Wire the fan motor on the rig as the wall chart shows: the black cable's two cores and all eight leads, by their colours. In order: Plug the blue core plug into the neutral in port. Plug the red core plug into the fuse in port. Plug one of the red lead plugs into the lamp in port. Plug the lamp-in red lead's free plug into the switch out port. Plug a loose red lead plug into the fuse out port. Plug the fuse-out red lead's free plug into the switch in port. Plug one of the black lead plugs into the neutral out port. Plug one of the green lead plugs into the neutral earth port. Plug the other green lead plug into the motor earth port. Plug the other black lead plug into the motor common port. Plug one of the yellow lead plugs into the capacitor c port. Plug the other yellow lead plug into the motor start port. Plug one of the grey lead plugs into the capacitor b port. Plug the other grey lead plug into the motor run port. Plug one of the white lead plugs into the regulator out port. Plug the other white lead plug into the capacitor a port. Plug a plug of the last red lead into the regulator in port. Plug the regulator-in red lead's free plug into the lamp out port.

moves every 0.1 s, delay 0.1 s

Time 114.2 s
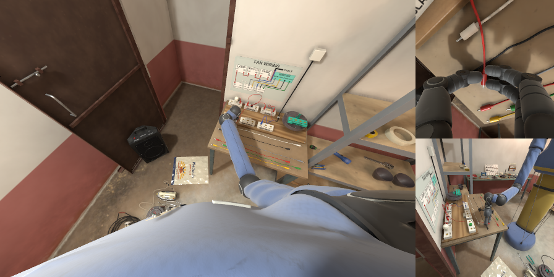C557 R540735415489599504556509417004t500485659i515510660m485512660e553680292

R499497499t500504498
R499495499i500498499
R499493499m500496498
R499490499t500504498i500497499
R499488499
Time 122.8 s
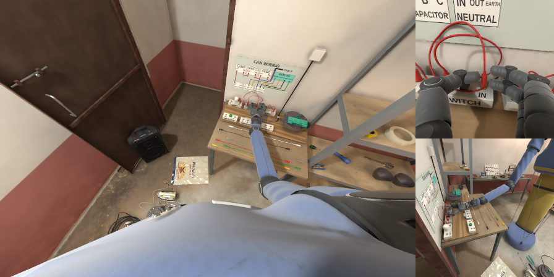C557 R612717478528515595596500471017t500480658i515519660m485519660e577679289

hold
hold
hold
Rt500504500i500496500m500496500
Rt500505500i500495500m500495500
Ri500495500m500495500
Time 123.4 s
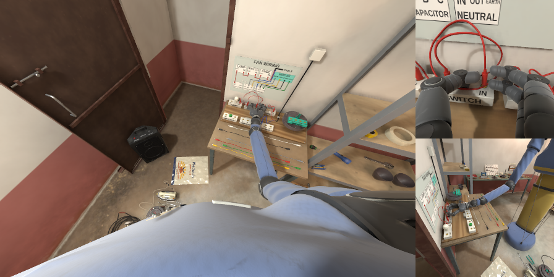C557 R611718478528515595596500471011t500483658i515516660m485516660e577679289

Rt500504500i500495500m500495500
Rt500503500i500495500m500495500
Rt500503500i500495500m500495500
Rt500498500i500495500m500500499
Rt500502498i500499499m500497498
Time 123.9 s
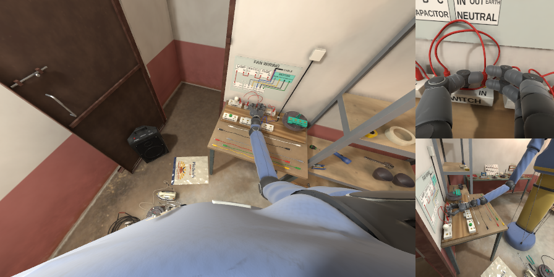C557 R611718478528515595596500471003t500486659i515510660m485513661e577679289

Rt500507496i500496497m500494497
Rt500511493i500494495m500491495
R499497499t500512493i500492495m500490495
R499496499i500491494m500489494
R499494499
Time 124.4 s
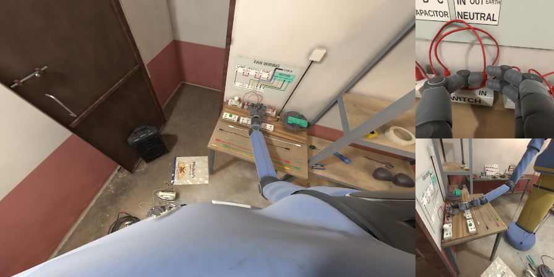C557 R611718478528515595596500471003t500486658i515510660m485513660e577679289

R499492499
R499490499
R499491499
R500492499
hold
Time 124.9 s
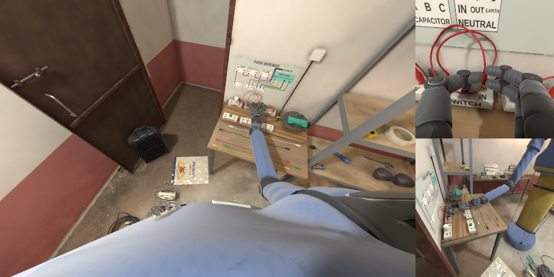C557 R611714478528515595596500471003t500486658i515510660m485513660e577679288

hold
R499498499
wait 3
R499495500500501501500
R499493500
R499494500
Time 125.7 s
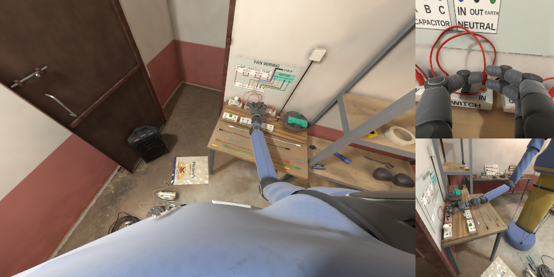C557 R612714478529516595596501471003t500486658i515510660m485513660e577679288

hold
hold
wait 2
R499500501
R499502503
R499504502
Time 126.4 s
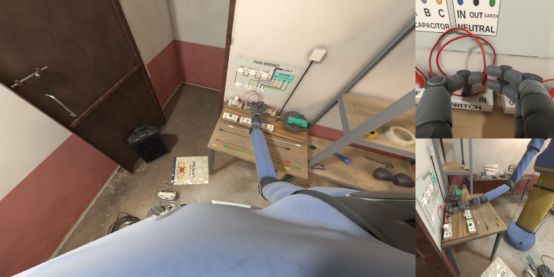C557 R612713479529516594596501471003t500486658i515510660m485513660e577679289

R500504499
R500502496
R501499493
R501497492
R502497492
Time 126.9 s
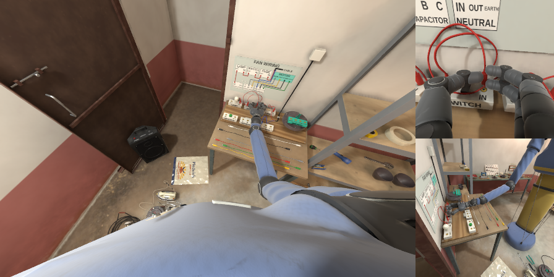C557 R612715478529516594596501471003t500486658i515510660m485513660e577679288

R501498492
R501499492
R501499492e506500496
R501498492
hold
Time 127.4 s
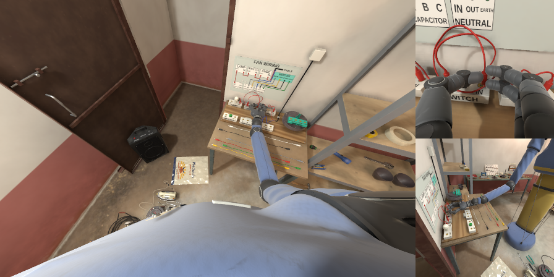C557 R613715475529516594596501471003t500486658i515510660m485513660e578680285

hold
R498497501
R498497504
R497494509
R495492513
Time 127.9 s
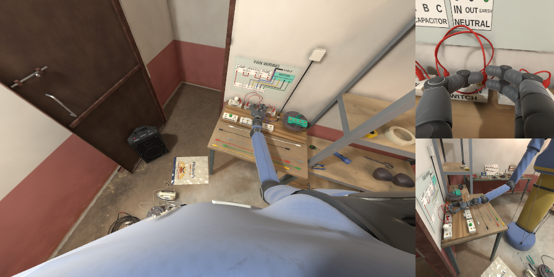C557 R613715475529516594596501471003t500486658i515510660m485513660e578680286

R496493510
R498496503
hold
hold
hold
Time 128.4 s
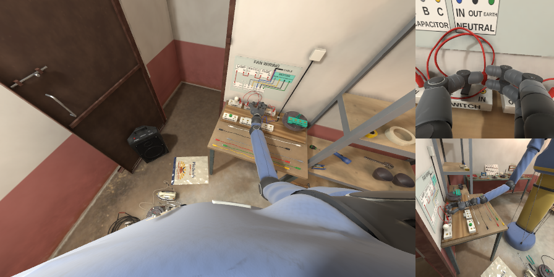C557 R612713478529516594596501471003t500486658i515510660m485513660e577679288

hold
R498499497
R497501495
R498503497
R500503501
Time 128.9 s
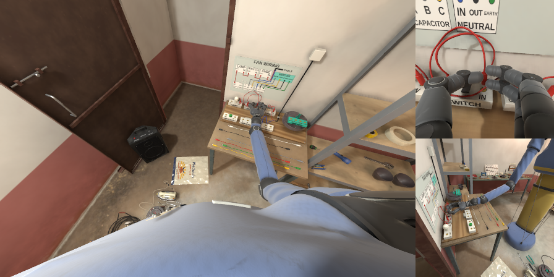C557 R611714477529516594596501471003t500486658i515510660m485513660e577680287

R500503501
R499503499
hold
hold
hold
hold
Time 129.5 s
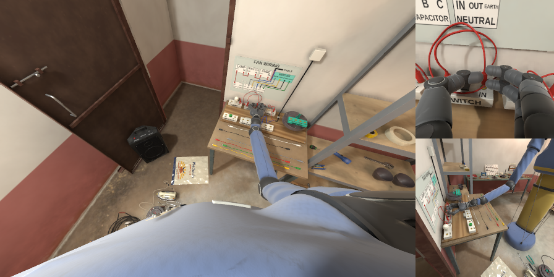C557 R612716478529516594596501471003t500486659i515510660m485513660e577679288

hold
R499498498
R498499498
R498502498
R499504498
R499504498
hold
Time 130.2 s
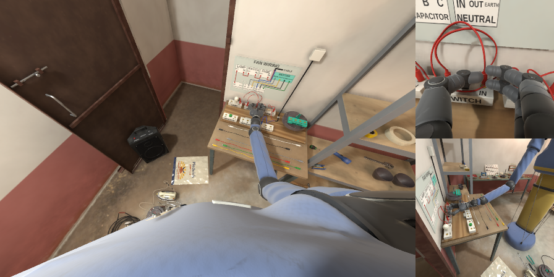C557 R611717478529515594596501471003t500486659i515510660m485513660e576679289

R499500499
hold
Rt500509495i500493497m500491496
Rt500503499i500498499m500497499
Rt500499500i500501500m500501500
Rt500498500i500502500m500502500
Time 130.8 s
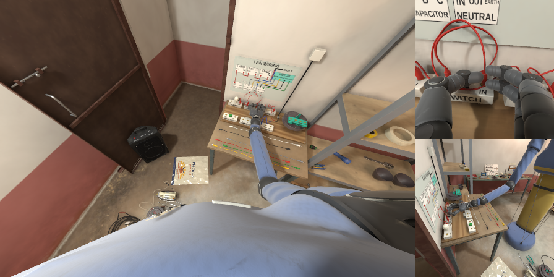C557 R611718478529516594596501471003t500486659i515510660m485513661e576679288

Rt500496500i500504500m500504500
Rt500494500i500508500m500506500
Rt500496500
hold
hold
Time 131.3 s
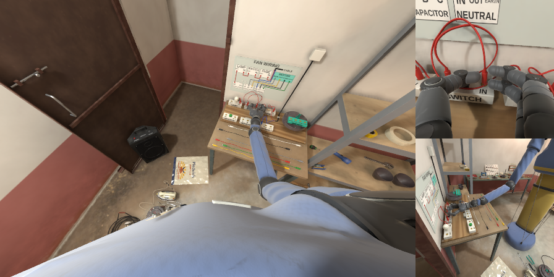C557 R611718477529516594596501471015t500480659i515518660m485519661e576679288

hold
R499497500
R501493503
R502489506
R502490505
hold
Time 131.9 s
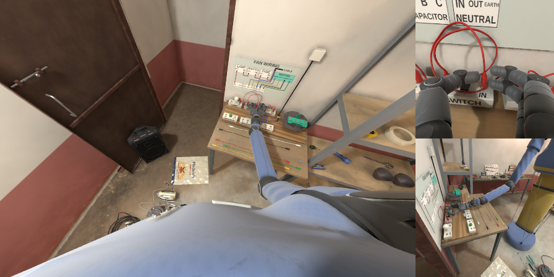C557 R612716479529516594596501471017t500480659i515519660m485519661e577679290

hold
hold
hold
R498500497
R497502496
R497503495500499499500
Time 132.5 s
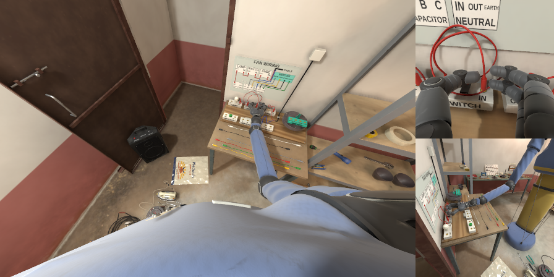C557 R612716479529516594596501471017t500480659i515519660m485519661e576679289

R498502495
R499501496
hold
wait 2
Rt500506500i500495500m500494500
hold
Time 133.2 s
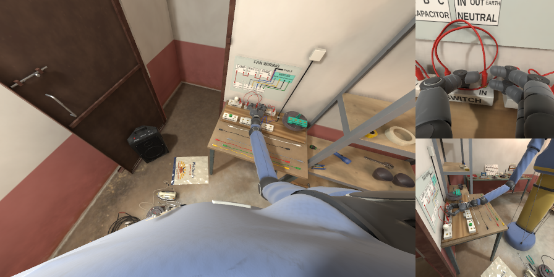C557 R611717478528516595596500471016t500480659i515518660m485519661e577679288

Rt500506500i500495500m500494500
Rt500504500i500495500m500494500
Rt500503500i500495500m500494500
Rt500498500i500495500m500499499
Rt500500499i500499500m500497498
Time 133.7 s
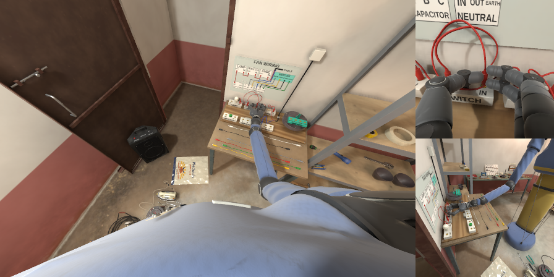C557 R611717478528516595596500471003t500486660i515511660m485513662e577679288

Rt500505496i500497498m500494496
Rt500510494i500494496m500491495
Rt500513492i500492494m500489494
R499497499
R499495500i500491494
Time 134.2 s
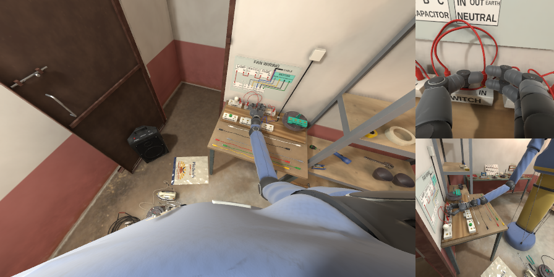C557 R611717478528516595596500471003t500486659i515510660m485512661e577679288

R499493500
R499491499
R499490499
R499492499
R499493500
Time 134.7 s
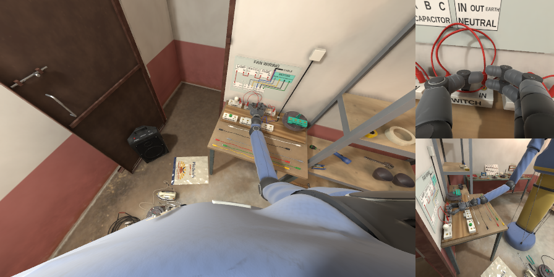C557 R611715478528516595596500471003t500486659i515510660m485512661e577679288

hold
R500497499
Re504499503
hold
hold
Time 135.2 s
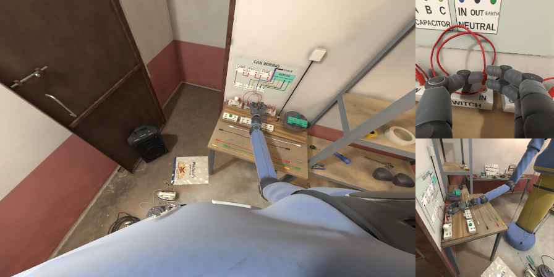C557 R611714478528516595596500471003t500486659i515510660m485512661e578679288

hold
hold
hold
R499495499500500499500
R498493498499500498500
R499494498499500498500
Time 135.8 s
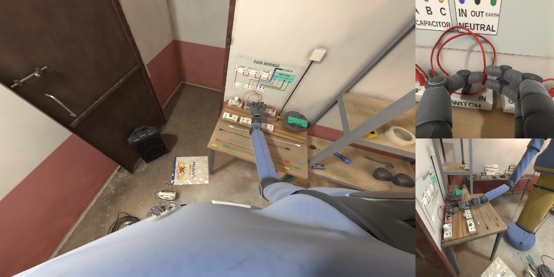C557 R611712478528516595596499471003t500486659i515510660m485512661e578679287

hold
hold
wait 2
R495499502
R492500505
R491503505
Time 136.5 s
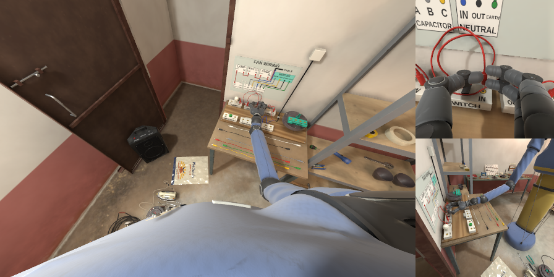C557 R610713479528516595596498472003t500486659i515510660m485512661e577679289

R492505502
R494504498
R497502495
R498499492
R496498490
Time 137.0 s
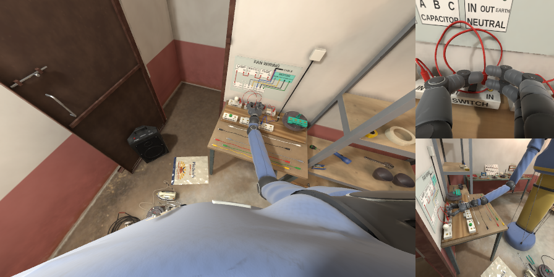C557 R608715479529516595596498471003t500486659i515510660m485512661e575680288

R495498488
R495498487
R495499486
R494498487
R494503487e501502492
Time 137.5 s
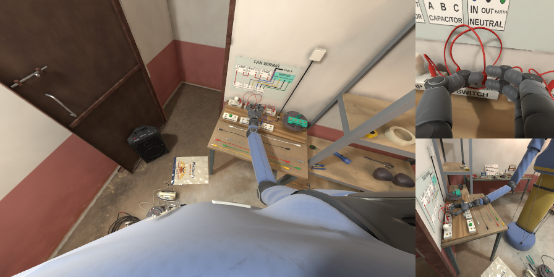C557 R605715473528516595596498471003t500486659i515510660m485512661e574682281

R494506488
R494506488
R492504488
R494502491
hold
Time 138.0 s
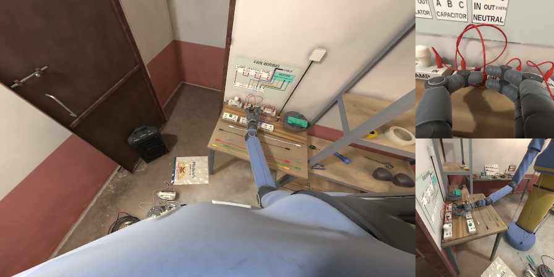C557 R602719467528516594596498471003t500486659i515510660m485512661e573684276

hold
hold
hold
hold
hold
R501493501
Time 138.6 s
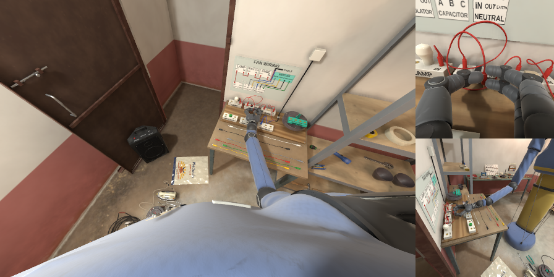C557 R602719467529516595596498471003t500486659i515510660m485512661e573684276

R503489503
R505485507
R507486509
R510487513
R512492515
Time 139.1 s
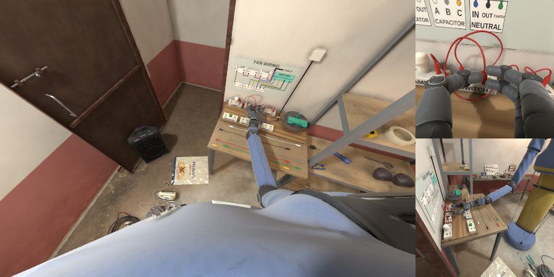C557 R606713471529516595596498471003t500486659i515510660m485512661e575682280

R512494516
R511498514
R508500510
R505500506
R502500502
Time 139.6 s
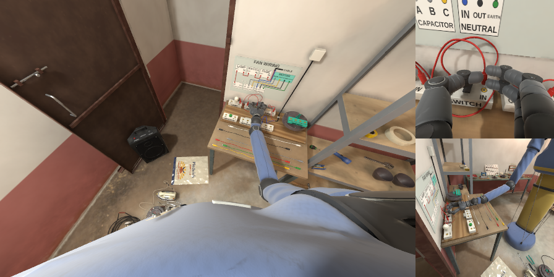C557 R611713478528516595596498471003t500486659i515510660m485512661e577680287

Rt500513492m500487493
hold
hold
hold
R498500497
R498501495
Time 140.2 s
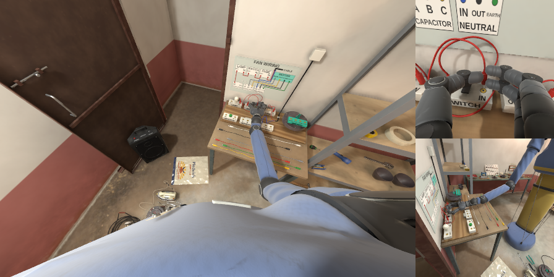C557 R611713478528516595596498471003t500486659i515510660m485512661e577679287

R499503497e504499502
R500503501
R500503501
R499502500
R499501498
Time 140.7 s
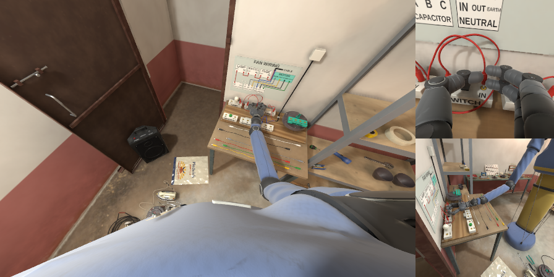C557 R611716478529516595596498471003t500486659i515510660m485512661e578679288

hold
R499499499
hold
hold
R499502499
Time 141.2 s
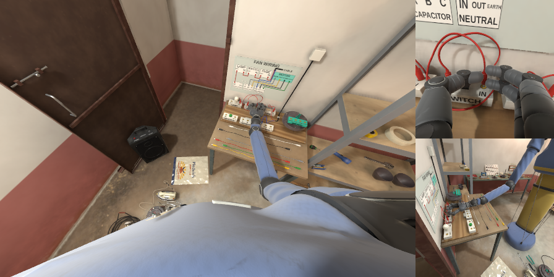C557 R611716478529516595596498471003t500486659i515510660m485512661e578679288

R499504499
R499504499
hold
hold
Ri500491495
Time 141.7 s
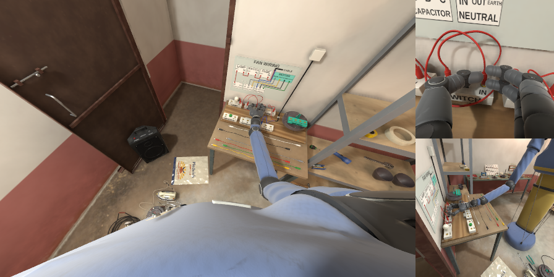C557 R611717478529516595596498471003t500486659i515510660m485512661e578679289

Rt500509494i500495496m500492495
Rt500500497i500503498m500500497
Rt500495500i500508500m500506499
Rt500493500i500509501m500506499
Ri500506501m500506500
Rt500498500m500505500
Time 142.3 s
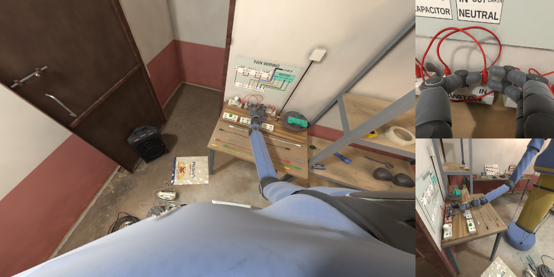C557 R611718478528516595596498471016t500480659i515518660m485518660e577679288

hold
R500497500
R501493503
R502489506
R501490504m500498500
